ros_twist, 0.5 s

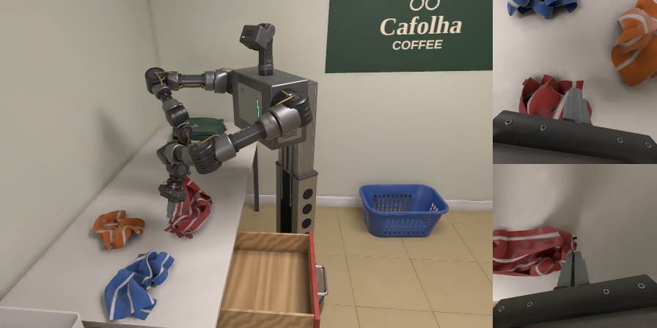R 389 -191 941, 0 0 -100, -43 -90 0, 2. L 554 30 875, 34 16 -93, 42 -91 0, 0. Base. Camera 784 1253 1723, -39 -80 -46, -89 46 -4

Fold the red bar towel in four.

right_twist: {linear: {x: -0.004, y: 0.001, z: 0.000}, angular: {x: 0.00, y: 0.00, z: 0.00}}
right_gripper: {position: 0.000}
left_twist: {linear: {x: -0.006, y: 0.000, z: 0.000}, angular: {x: 0.00, y: 0.00, z: 0.00}}
left_gripper: {position: 0.000}
cmd_vel: {linear: {x: 0.009, y: 0.000}, angular: {z: 0.000}}
